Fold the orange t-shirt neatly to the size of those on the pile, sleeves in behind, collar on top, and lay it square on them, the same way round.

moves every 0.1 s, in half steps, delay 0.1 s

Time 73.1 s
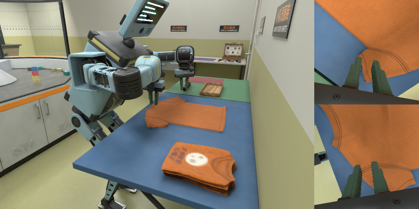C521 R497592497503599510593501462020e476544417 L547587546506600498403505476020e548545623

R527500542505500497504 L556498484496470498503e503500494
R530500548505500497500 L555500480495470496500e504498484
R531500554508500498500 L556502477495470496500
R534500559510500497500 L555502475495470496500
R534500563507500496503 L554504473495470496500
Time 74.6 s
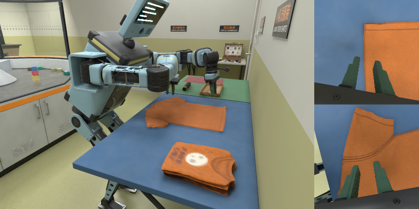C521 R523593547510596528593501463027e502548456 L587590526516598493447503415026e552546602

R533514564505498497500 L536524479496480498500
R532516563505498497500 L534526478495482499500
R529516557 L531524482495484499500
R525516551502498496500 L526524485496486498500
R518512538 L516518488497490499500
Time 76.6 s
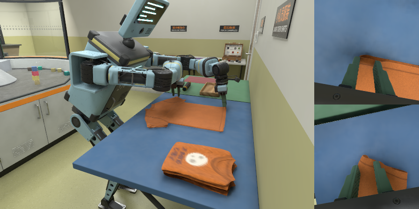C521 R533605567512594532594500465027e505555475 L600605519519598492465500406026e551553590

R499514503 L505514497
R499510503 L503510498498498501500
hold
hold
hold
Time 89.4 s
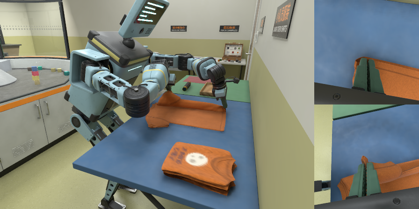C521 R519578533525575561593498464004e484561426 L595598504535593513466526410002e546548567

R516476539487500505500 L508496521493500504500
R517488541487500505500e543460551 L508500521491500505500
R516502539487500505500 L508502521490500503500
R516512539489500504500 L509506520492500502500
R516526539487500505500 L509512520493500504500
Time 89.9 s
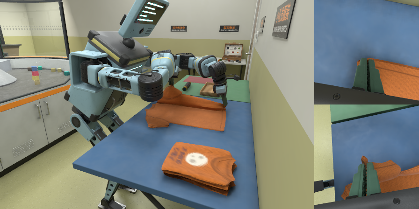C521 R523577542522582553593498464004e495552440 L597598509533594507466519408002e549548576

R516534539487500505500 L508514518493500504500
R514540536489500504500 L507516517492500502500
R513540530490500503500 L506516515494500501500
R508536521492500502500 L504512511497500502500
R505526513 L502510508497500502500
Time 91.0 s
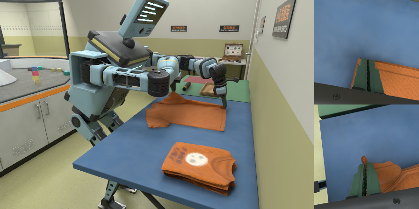C521 R527589552518588543594498465004e501553454 L599603514530595500465511407002e550552584

R498492497502500499500 L499498498
R495484491503500498500 L500494496502500499500
R493474483508500498500 L498490492503500498500
R491466477510500497500 L497490490506500499500
R488464472511500496500 L496488489508500498500
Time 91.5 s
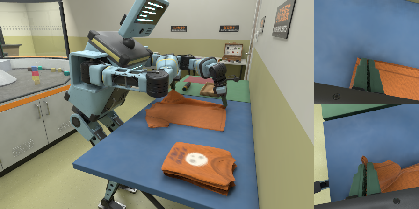C521 R525584549519586548593499464004e499553448 L598601512531595503465514407002e550551581

R487466470511500496500 L495488487507500496500
R486472469511500496500 L494490485507500496500
R486478469511500496500 L495492487506500499500
R486486469513500495500 L495494487506500499500
R486494469513500495500 L495498487505500497500
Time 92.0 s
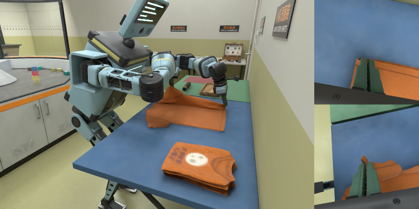C521 R522577540523579557593498464004e493555436 L597599509533594509466521408002e549549575

R486504469511500496500 L495502487507500496500
R486514469511500496500 L496504489507500496500
R486522469511500496500e459528457 L496506489505500497500
R486530469511500496500 L496510489506500499500e491496477
R486534469510500497500 L495510487506500499500
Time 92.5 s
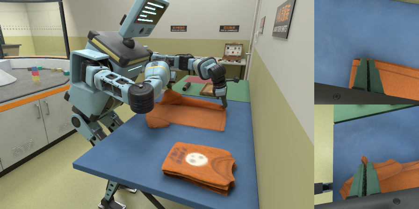C521 R518581532527571565593498464004e482563425 L596600505535592514466527410002e547549569

R486536469510498497500 L495508487505500497500
R488534468510498497500 L496510489503500498500
R488532468510500497500 L496510489503500498500
R486530469510500497500 L496508489505500497500
R485528467509500495500 L493508488505500497500
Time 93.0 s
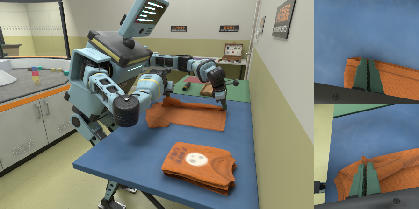C521 R515590523529564571593498464004e468572415 L594603502537591518467531411002e544549563

R485528467507500496500 L496508489503500498500
R486528469508500498500 L496508489504500500500
R486530469508500498500 L496506489504500500500
R486530469508500498500 L495506487503500498500
R488526472505500497500 L497506490503500498500
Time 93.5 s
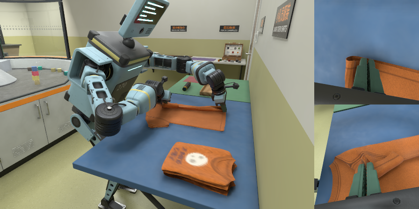C521 R511598513531557576593498464004e452576408 L593605499539590522467535412002e542551558

R490522475505500497500 L497506490503500498500
R492516482 L499504494
R495512487503500501500 L497502495
R496506493
R499502498500500500500
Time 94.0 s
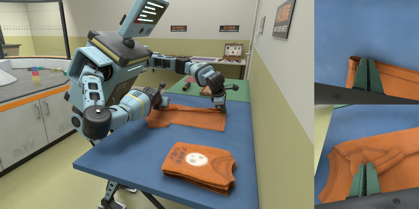C521 R510601510531555578593498464004e445577406 L592606497539589523468537413002e540551555

R500500500
hold
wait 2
R499500498
R498500497502500499500 L499500498
R499500494 L497502495498500501500
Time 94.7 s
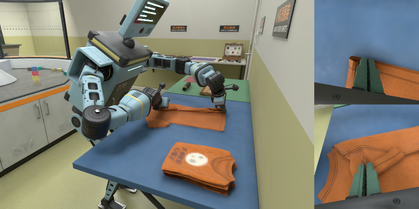C521 R510601509532554578593498464004e444577406 L592606497539589523468537413002e540551555

R498502492502500499500 L497502490497500502500
R497502490502500499500 L497500490497500502500
R496502489503500498500 L497500490497500502500
R495502487 L495500491496500500500
R496502489503500498500 L495502491496500500500
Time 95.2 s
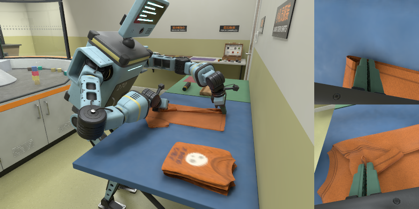C521 R509602506533552579593497463004e441576405 L591606495538590520467533411002e539551554

R497502490 L498502492497500502500
R497502490502500499500 L498502492497500502500
R496502493 L498500492
R497502495502498499500 L498500497498500501500
L499500498
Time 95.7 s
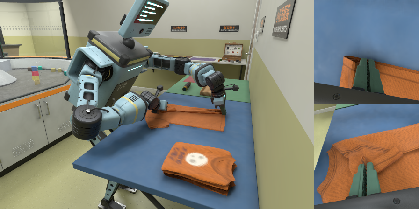C521 R508602505533550580593497464004e437576404 L591606493537591518467530411002e539552554

hold
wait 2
R500498500500502500507 L499500498497500502506
R500498500500502500521 L498500497492500502514
L497500495489500504500
R498500497499500503506 L496500489485500506500
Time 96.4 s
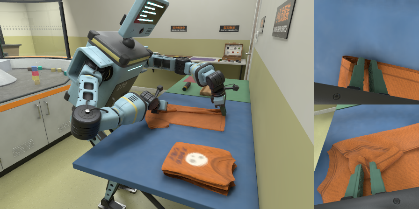C521 R508602504533550580593497463025e437576404 L590606492535593513466525409016e540552556

R494494485498500504500 L489500474479500508500
R488486472495500503500e483470487 L483500463477500509500
R487482466491498501500 L485496470483502507500
R487480466488498500500 L487492482491502505503
R488478468484496500500 L491482492494502506500
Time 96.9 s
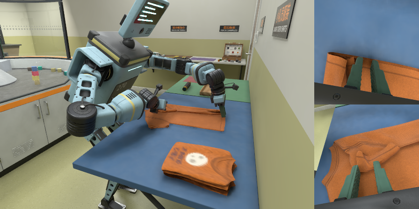C521 R505599497532555577593496464027e433569401 L587605485529596498465509407019e541553558

R490476467479494500500 L493474495
R491474468476490498500 L494468497498502504500e503476505
R491476468476490498500 L492466498499502505500
R493476467476490498500 L492468502500502504500
R496478465474490499500 L490472503501504506503
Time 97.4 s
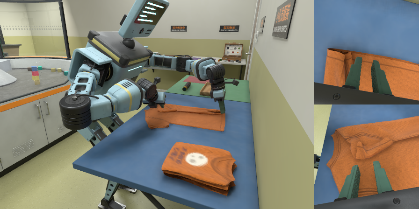C521 R503593490528568567595489472027e432562399 L585598485525597496463505407019e542548559

R499478466474488499500 L491474508501506506500
R503480466476488498500 L491474512501506506500
R506480466476488498500 L492476518500508504500
R508480465474488499500 L491476521501510506500
R511480463474486499500 L492478526502510508500
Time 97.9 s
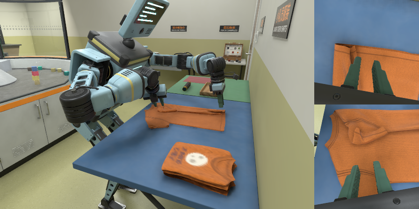C521 R504586479523583550597481488027e437556399 L582590489520598495456504410022e544545563

R514482464474486499500 L490478527501510506503
R513484467476488498500 L493480527501510506500
R512486472478488499500 L492482526501510506500
R510490478483490498500 L493486520503508505500
R510494485488494500500 L496490514502504503500
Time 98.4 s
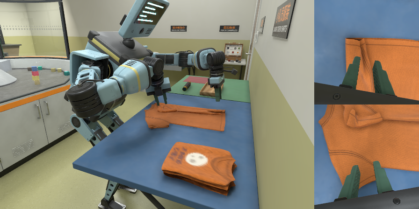C521 R507582472519591536598478502027e443552400 L580585495514599494448502414025e547544570

R505496493 L500496507501502502500
R501498497497500499500
R500500500
hold
R502500499500498500500 L498500501
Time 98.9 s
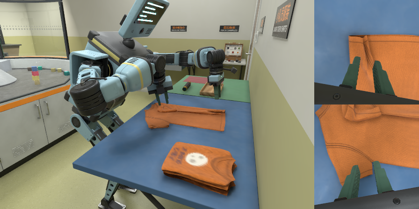C521 R507582470519593532597478505027e444552400 L580584496513599495447503415025e547544571

R506500494497496499500 L490500510500504500500
R514500488495492499500e508492502 L481498520499510503500
R524502482489486497500 L469498534500516504500
R533502474486482496500 L459498545501522506500
R539502468484478496500 L451498551501526506500e514502561
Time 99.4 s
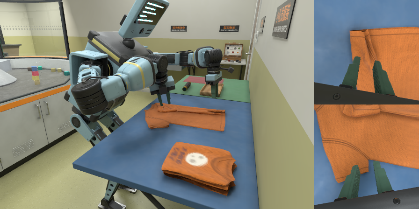C521 R511582467518594528596477514027e447551401 L575584502511599494440502420025e550545580

R545502465483474494500 L444498551501528506500
R546502464481474495500 L438498549501530506500
R548504468482474497500 L437500543501532506500
R549504472482474497500 L439500535501532506500
R549504476484476496500 L440498528500532504500
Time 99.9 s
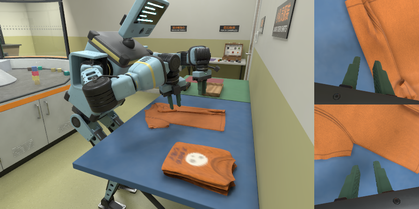C521 R524583458517597518589477540027e456550404 L560583514505600492420499440025e552547594

R551504480484476496500 L437500518499532503500
R553504483485476497500 L437502511499532503500e500500512
R555506487485476497500 L435502503498532504500
R557508486485474497500 L433504500497534502500
R558510488485474497500 L433508495494534501500
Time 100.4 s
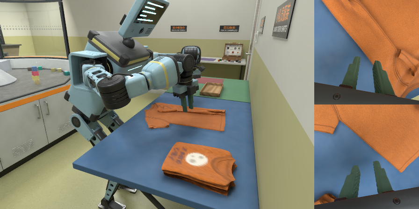C521 R538584454517598508576482562027e467549410 L543584518500599490406497466025e552549597

R558510488485476497500 L432506491492534502500
R556510489485476497500 L435508487493534504500
R553510488486478499500 L435510484493532504500
R549510488488478500500 L440510479492528502500
R545512490490480499500 L445510476492526502500
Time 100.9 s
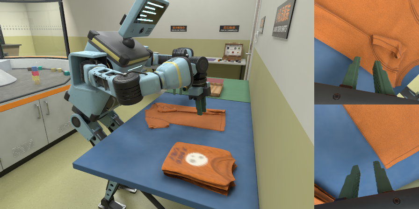C521 R553587451518598498560491580027e477548417 L525586514495599484400494497025e551553593

R542514492490480499500 L449510472492524502500
R539512496493480500500 L454510464491522501500
R537512500493480500500 L457510449492522498500e493504448
R535514501491480501500 L457510437492520498500e489502437
R533516504493482500500 L458510427490518499500e484504433
